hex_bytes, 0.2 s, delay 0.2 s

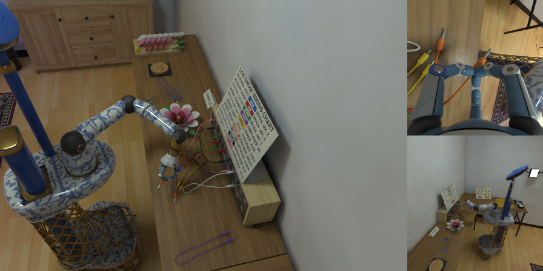R -136 1321 889, -31 83 -47, -95 -28 12, 1, tips 0 -10 132, 6 3 130, -7 6 133. Base. Camera 1430, 4 74 67, 100 -5 0

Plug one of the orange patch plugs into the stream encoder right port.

85A79C7B8887872709FFF800800800800800800800800800800800800
